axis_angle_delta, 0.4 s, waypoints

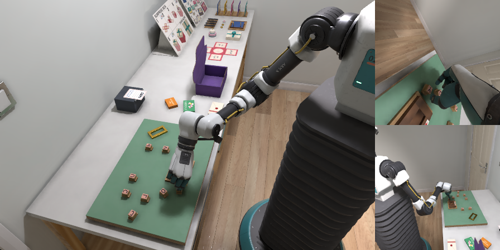R 456 -350 77, 23 -23 -95, 72 70 0, 16, tips 15 25 124, 15 68 126, 7 44 74, -10 40 66, -21 39 60. Base. Camera 778 71 847, -49 -54 -68, -72 70 -4

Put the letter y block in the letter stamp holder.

position: 0.2 0.1 -2.6; rotation: -0.30 0.13 -0.95 1.1; gripper: 1.6; thumb: 0.0 0.0 0.0; index: 0.0 0.0 0.0; middle: 0.0 0.0 0.0; ring: 0.0 0.0 0.0; little: 0.0 0.0 0.0
base: 0.0 0.0 0.0
